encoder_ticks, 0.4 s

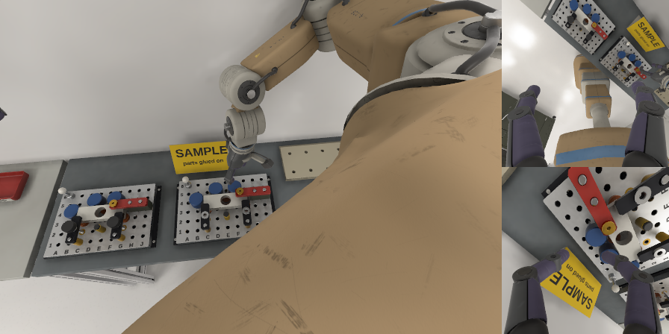R joints 72 45 -108 114 -61 -31 53, 306 -277 120, 13 3 -99, -19 98 1, 46, tips 0 -31 146, 0 31 146. L joints 147 -9 -135 74 -50 68 -95, 402 76 527, 0 0 -100, 0 -100 0, 126, tips 0 75 146, 0 -74 147. Torso joints 671. Base. Head -49 60. Camera 60 -52 723, 33 -37 -87, -75 -66 0
2863,2562,816,3349,1359,1700,2648,46,0,-31,146,0,31,146,3722,1941,512,2894,1475,2821,967,126,0,75,146,0,-74,147,671,0,0,2048,1493,2732

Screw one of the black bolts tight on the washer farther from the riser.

2814,2850,761,3487,1493,1680,2176,46,0,-31,146,0,32,146,3721,1942,511,2894,1475,2820,966,126,0,75,146,0,-74,147,671,0,0,2048,1493,2731
